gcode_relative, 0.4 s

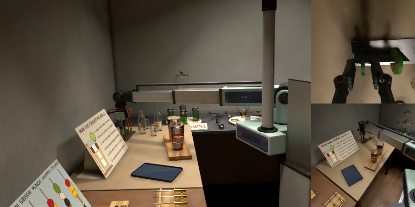R 684 716 58, 0 0 -100, 88 -47 0, 26. Base. Camera -1237 1023 614, 95 -26 -20, -28 -96 -6

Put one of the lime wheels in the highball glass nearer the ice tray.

G91 G1 X0.0 Y-0.3 Z0.1 A0.0 B0.0 C0.0 S7.0
